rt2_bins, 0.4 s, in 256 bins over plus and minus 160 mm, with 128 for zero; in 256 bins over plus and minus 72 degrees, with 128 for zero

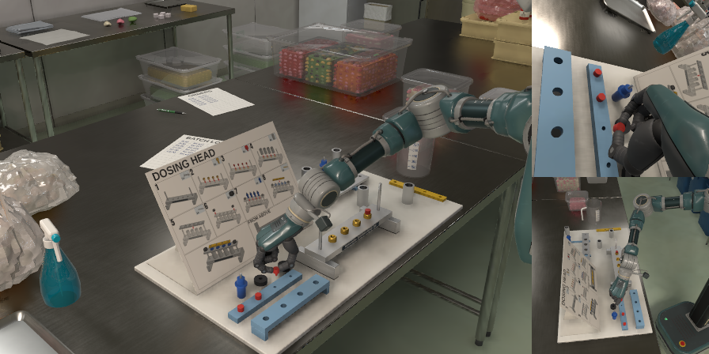R 582 -69 59, 0 -1 -100, 79 61 -1, 3, tips 18 33 106, 18 58 108, 7 44 68, -10 40 61, -21 40 55. Base. Camera 118 928 861, 39 -80 -45, -90 -43 -1

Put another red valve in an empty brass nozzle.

0 135 60 141 128 128 123 255 128 128 128 128 128 128 128 128 126 128 129 126 128 129 126 128 128 128
